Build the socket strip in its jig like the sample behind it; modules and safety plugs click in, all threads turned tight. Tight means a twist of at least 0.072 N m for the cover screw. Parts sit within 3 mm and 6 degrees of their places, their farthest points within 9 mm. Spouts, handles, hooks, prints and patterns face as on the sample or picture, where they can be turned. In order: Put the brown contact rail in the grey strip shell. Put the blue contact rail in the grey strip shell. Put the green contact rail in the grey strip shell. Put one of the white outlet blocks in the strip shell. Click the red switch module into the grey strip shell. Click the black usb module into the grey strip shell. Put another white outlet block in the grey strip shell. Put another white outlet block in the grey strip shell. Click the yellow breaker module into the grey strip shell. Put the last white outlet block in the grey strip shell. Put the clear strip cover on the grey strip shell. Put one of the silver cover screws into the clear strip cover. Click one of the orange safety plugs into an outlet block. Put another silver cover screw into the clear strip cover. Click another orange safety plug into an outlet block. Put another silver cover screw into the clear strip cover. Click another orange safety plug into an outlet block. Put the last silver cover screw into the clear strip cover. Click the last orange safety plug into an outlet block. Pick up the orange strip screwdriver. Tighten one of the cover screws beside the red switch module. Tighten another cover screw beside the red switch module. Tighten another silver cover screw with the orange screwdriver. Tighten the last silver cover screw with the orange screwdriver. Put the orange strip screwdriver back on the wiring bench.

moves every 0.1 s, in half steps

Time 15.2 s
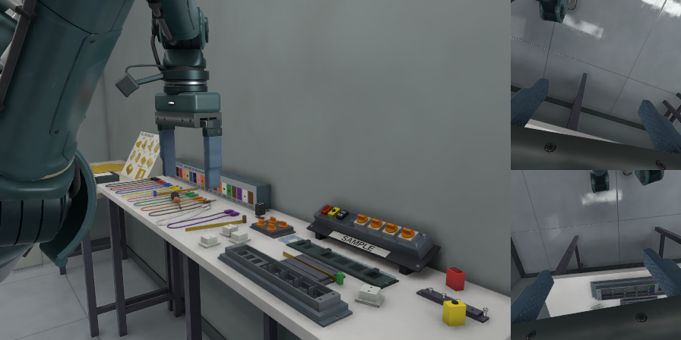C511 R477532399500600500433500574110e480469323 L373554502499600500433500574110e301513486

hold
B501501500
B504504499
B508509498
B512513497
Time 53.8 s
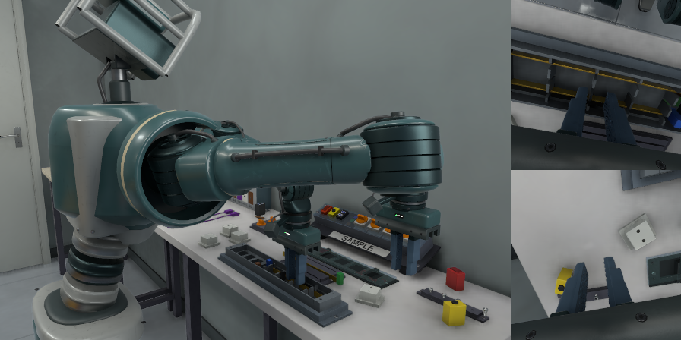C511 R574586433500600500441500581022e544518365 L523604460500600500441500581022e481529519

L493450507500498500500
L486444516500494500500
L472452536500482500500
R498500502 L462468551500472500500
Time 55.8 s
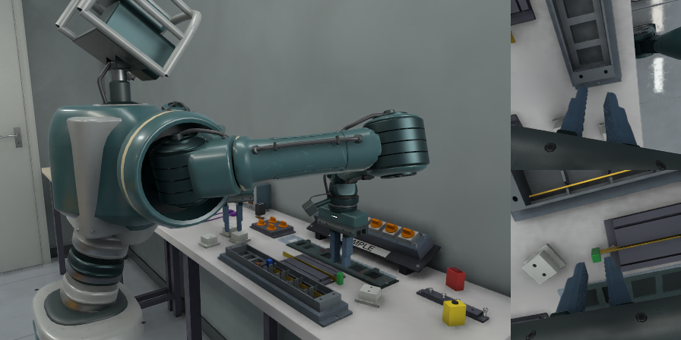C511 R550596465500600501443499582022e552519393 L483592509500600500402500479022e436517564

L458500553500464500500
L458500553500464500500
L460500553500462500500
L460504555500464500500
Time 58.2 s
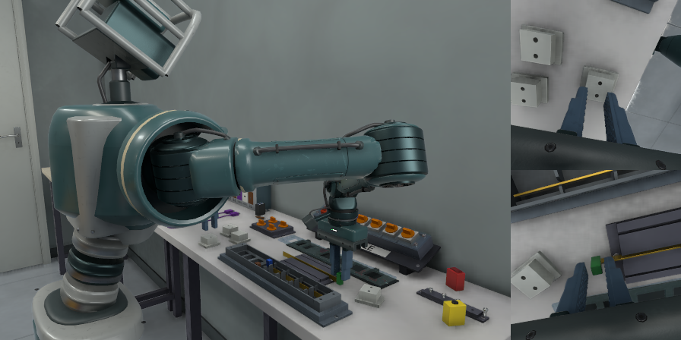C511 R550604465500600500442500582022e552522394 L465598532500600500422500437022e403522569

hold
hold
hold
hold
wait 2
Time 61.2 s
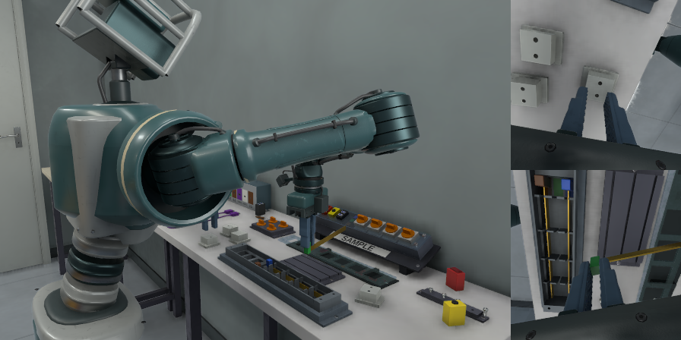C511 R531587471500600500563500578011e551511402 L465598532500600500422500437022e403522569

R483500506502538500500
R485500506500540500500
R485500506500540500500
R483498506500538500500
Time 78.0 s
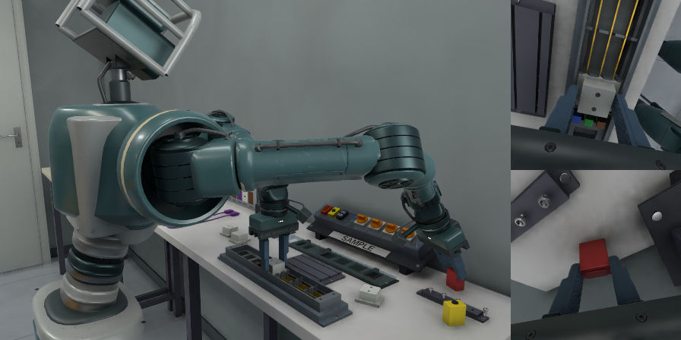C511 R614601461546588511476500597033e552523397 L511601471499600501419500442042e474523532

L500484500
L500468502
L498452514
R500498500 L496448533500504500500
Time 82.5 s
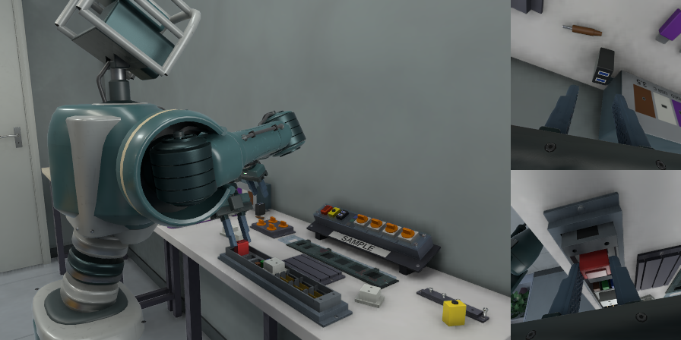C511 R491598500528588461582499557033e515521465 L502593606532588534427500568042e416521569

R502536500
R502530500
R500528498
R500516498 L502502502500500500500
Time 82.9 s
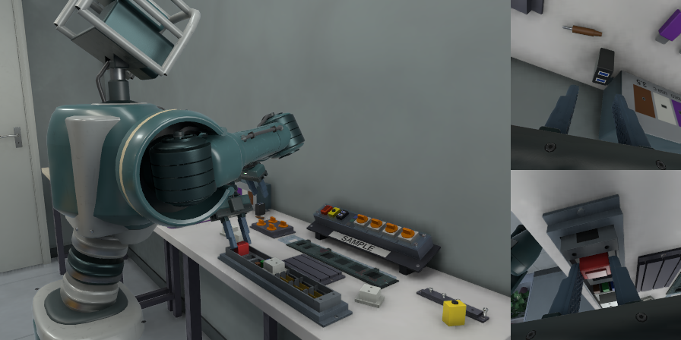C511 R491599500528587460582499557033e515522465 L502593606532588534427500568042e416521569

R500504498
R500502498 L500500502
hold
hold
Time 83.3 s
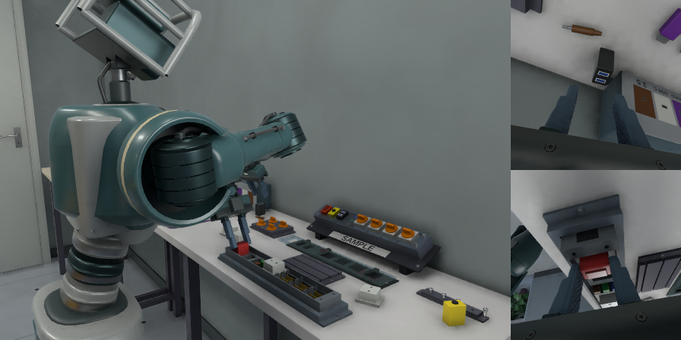C511 R491599500528588461582499557033e516522464 L502593607532588534427500568042e416521569

hold
L496512502500502500492
L494522503500506500500
L495536505500506500500
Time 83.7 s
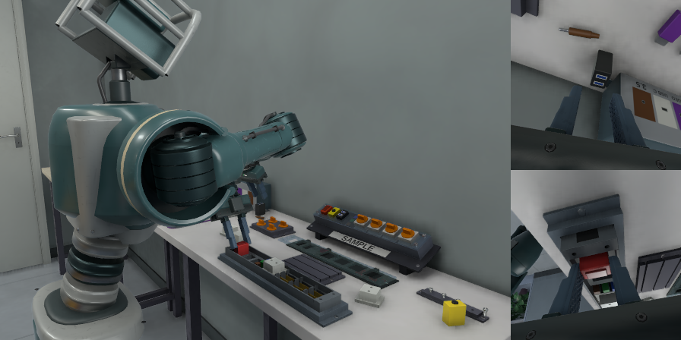C511 R491599500528588461582499557033e516522464 L502595607532588534428500569034e416522569

L496540502
L498536500
L500526500
L500514500
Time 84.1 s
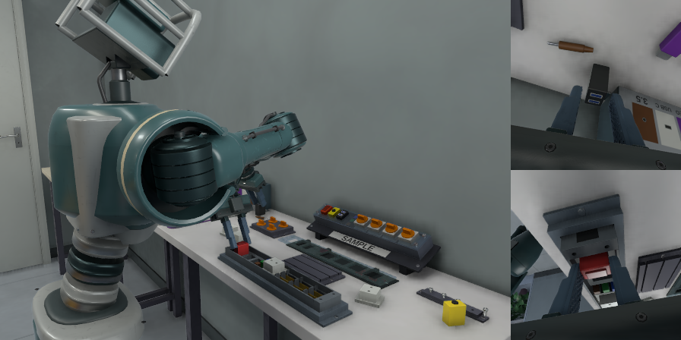C511 R491599500528588461582499557033e516522464 L501602607533588533429500570034e417525569

hold
hold
hold
R500502500500500502514 L500500500500500500466
hold
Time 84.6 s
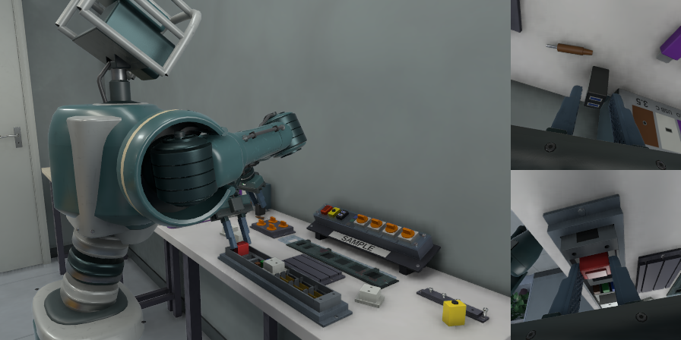C511 R491599500527588461582500557033e516522464 L501603607533588533429500570033e417525569

hold
hold
hold
hold
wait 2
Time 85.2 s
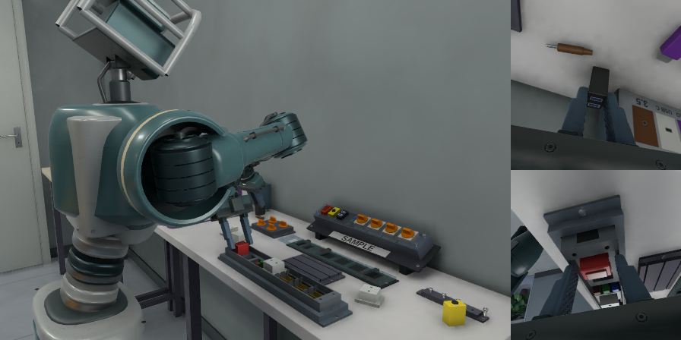C511 R491599500527588461582500557046e516522464 L501603607533588533429500570021e417525569

R502484500 L500482498
R504468498 L501460494
R515454488500502500500 L500432482500502500500
R527454477500506500500 L498416468
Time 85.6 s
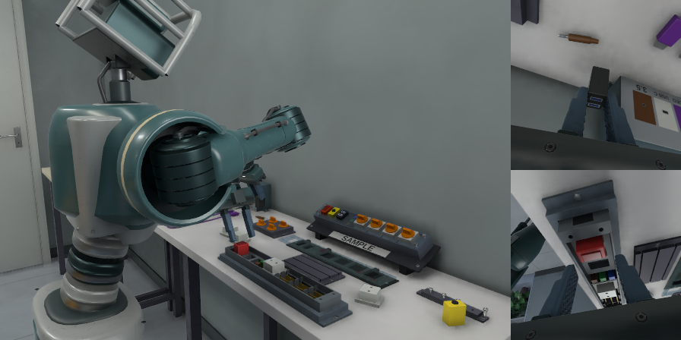C511 R493592498526588461583500556047e518518463 L501593605533588533429500571021e414522569

R548468462506518503500 L497418442500502500500
R562486448511528507500 L496436418500504500500
R570498443513534507500 L496466400500506502500e483472496
R568500445513536507500 L495488392500504502500e496478497
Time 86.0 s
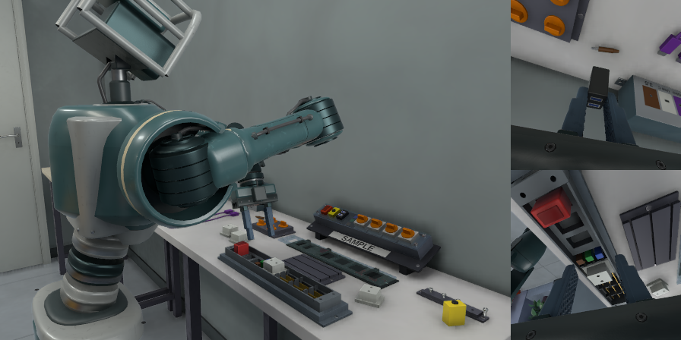C511 R506589488515592464592500538047e532514449 L501581587534588532431500573021e409515568

R566502448513536505500 L495500388500504502500
R566502450515536504500 L497502388500504500500
R566502450514536502500 L497502388500506500500
R566500450514536502500 L495502388
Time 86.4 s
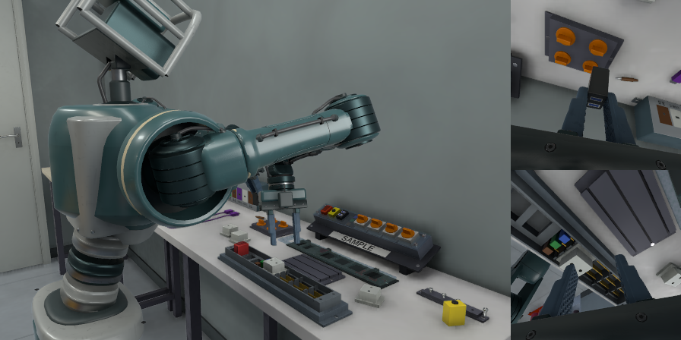C511 R520589477504596472599500513047e544512430 L501581563535588531434500575021e412513568

R566500450514536502500 L494502386500504500500
R566502450514536500500e523496407 L497502388500506500500
R569502451516536498500 L497502388
R569500451516536498500 L497502388498504500500
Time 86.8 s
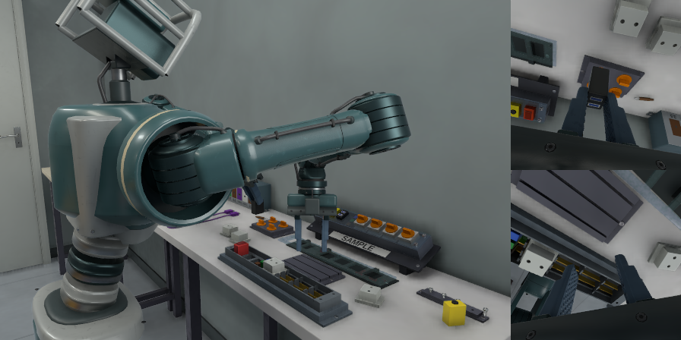C511 R535589467497599483599500486047e550512409 L500581539536588530436500577021e422511566

R568500449514536496500 L496502386498504500500e578484475
R571500451513534494500 L495502388500506502500
R571500451513534494500 L495502388500506502500
R571504451513534494500 L497502388500504500500
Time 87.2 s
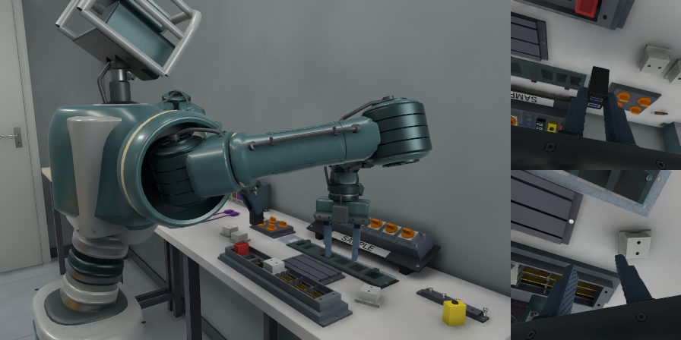C511 R550589456498600494592500461047e551514390 L500581515537588529439500579021e440508560

R569516451511530495500 L497502388500504500500
R565528454509526495500e490514447 L497506390500506500500
R546534466 L496522400
R524534483502504498500 L498536416
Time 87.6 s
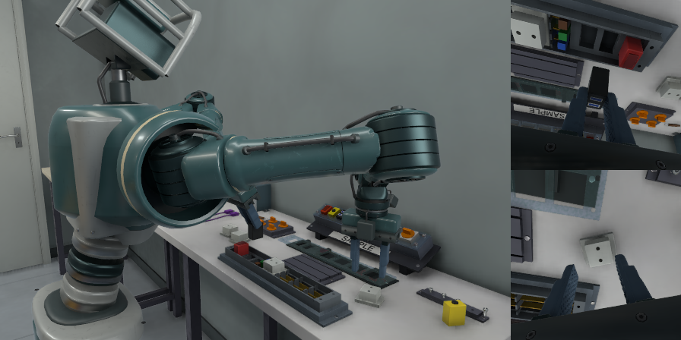C511 R562595448500600500585500448047e549517378 L500584492538588528441499581021e460509547

R507522495 L499540446
R502508500 L499538472
R500500502500500500500 L499524490
hold
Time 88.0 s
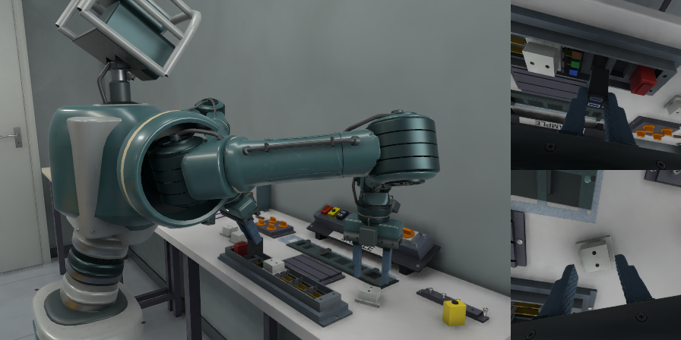C511 R562597448500600500585500448047e549518378 L500590487538588528441500581021e467514540

R498500500
hold
L500502502
L500512502
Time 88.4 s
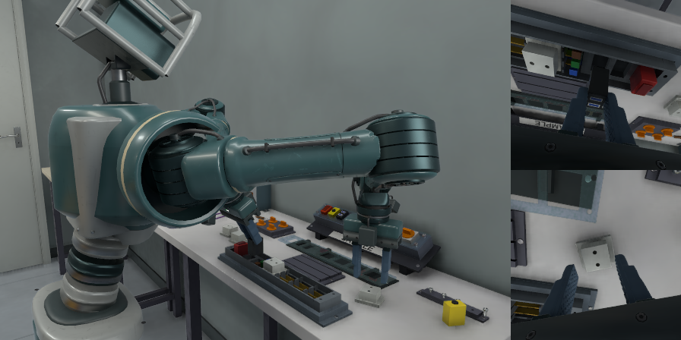C511 R562597448500600500585500448047e549518378 L500591487538588528441500581021e467514540

L500524500
L500532498
L500532500
L498526500
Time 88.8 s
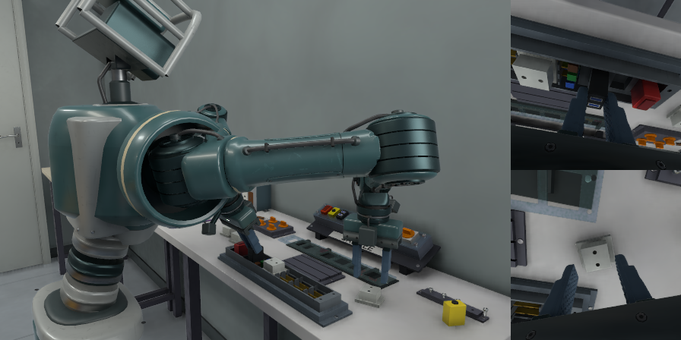C511 R562597448500600500585500448047e549518378 L499597486538588528441500581021e469518539

L500522502
L502524502
L502526502498500500500
L502532502
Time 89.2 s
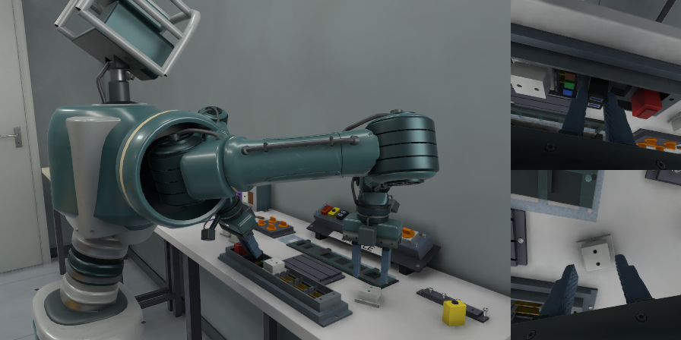C511 R562597448500600500585500448047e549518378 L499599486539588528441500581021e469520539

L502530502
L502532502
L502530502
L500518502
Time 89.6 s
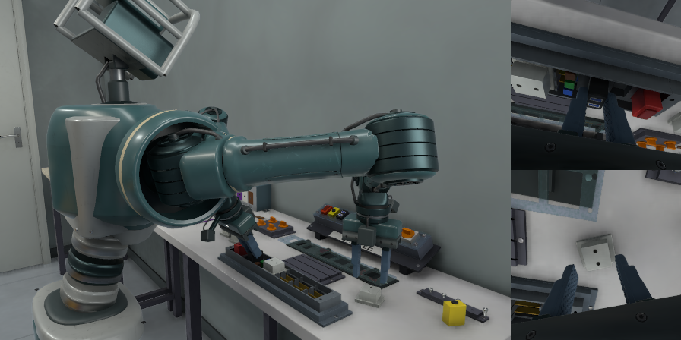C511 R562597448500600500585500448047e549518378 L499600487540587528441500581021e469521539

L500506502
L500504502
hold
hold
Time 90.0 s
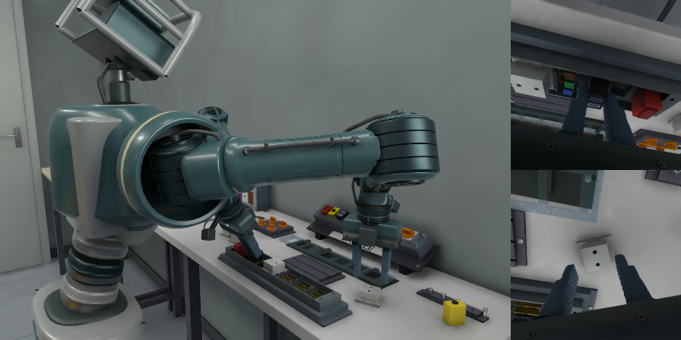C511 R562597448500600500585500448047e549518378 L499599487539588528441500581021e469520539

hold
R500518500500502500500 L500504500
R500536498
R500544498
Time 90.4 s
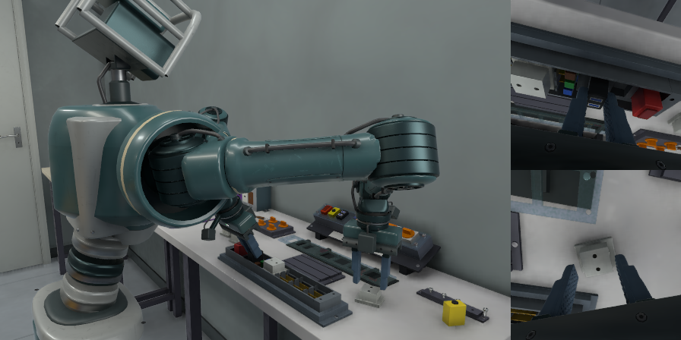C511 R562602448500600500585500447047e549520379 L499599487539588528441500581021e469520539

R500536498
R500522500
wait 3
L500500500500500500500
hold
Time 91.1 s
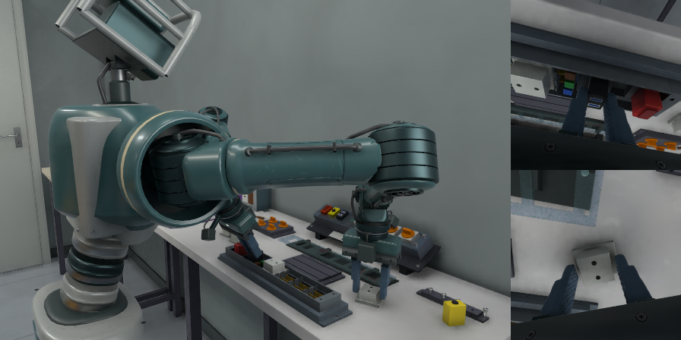C511 R562606447500600500585500447047e550522380 L499599487539588528441500581021e469520539

hold
hold
R500500500500500500460 L500500500500500500526
R500500500500500500460
R500500500500500500460
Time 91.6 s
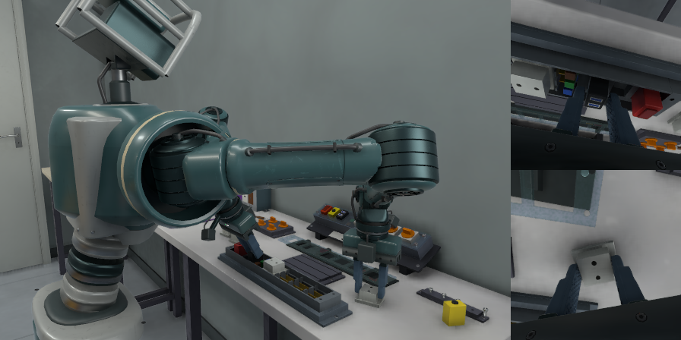C511 R562606447500600500585500447036e550522380 L499599487539588528441500581032e469520539

R500500500500500500490
R500500500500500500490
R500500500500500500490
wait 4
R498482500 L500486500500500502500
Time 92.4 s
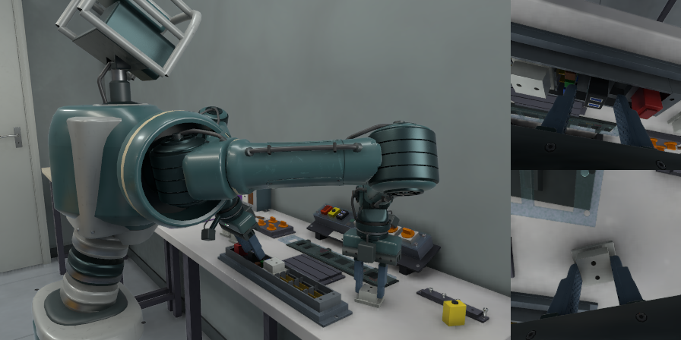C511 R562606447500600500585500447035e550522379 L499599487539588528441500581047e469520539

R496462498500496500500 L498470504
R492450497500484500500 L494456517498496502500
R486452498500470500500 L492452531496488502500
R484456498500462500500 L487464544495476505500
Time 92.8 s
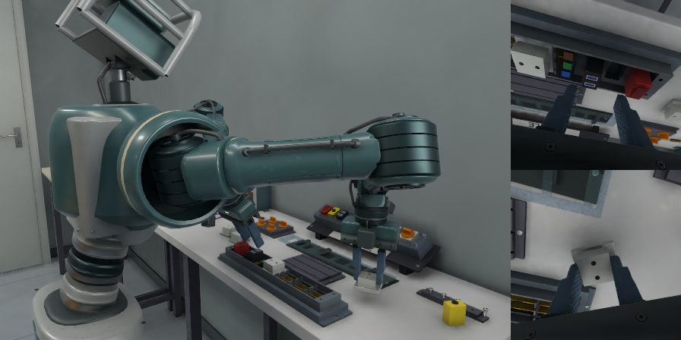C511 R560597447500600500590500457035e549519377 L498591490536589528438501579047e465515543

R483460496500460500500 L484482550495468507500
R477464495498462500500 L484494552493464507500
R473468495498462500500 L484500552493462507500
R467474494500460500500 L484502550491460507500
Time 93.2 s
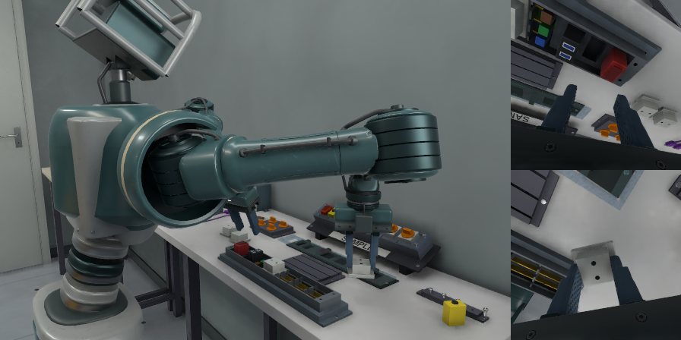C511 R556589446500600500599499484035e547516374 L495589501525592531421501561047e457514550

R465480492500460500500e492488485 L484502548491462507500
R461486491500462500500 L484500548491462505500
R459492491500462502500 L484500550491462505500
R457496491500460502500 L486500550490462503500
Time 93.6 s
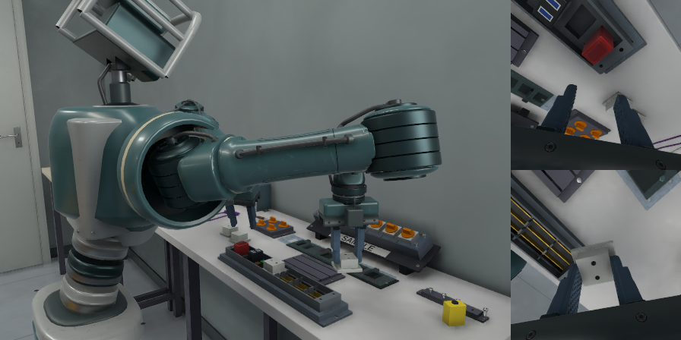C511 R547585444500600500599500513035e546515371 L491589511512595529407500536047e448516557

R457500491500460500500 L486502548490462503500
R459502491500462500500 L485502546488462503500
R459506491498462500500 L485500546488462501500
R459516491498462502500 L487500546490462501500e454498522
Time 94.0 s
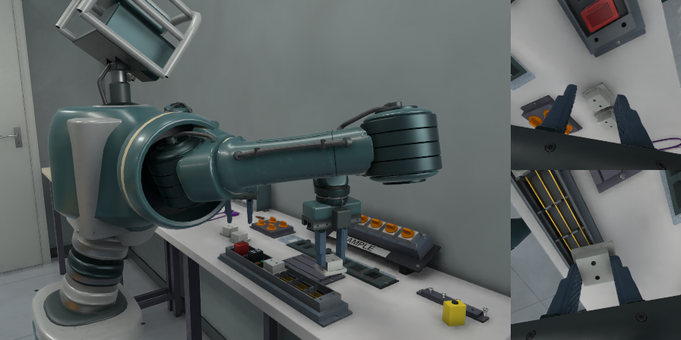C511 R539586442500600500591500541035e545516369 L488589521502597524400500508047e438518563

R463524492500464502500 L487500546490464501500
R471532493500476500500 L488500548490462499500
R479534496500490500500 L488500548490462497500
R490522499 L488500548490462497500
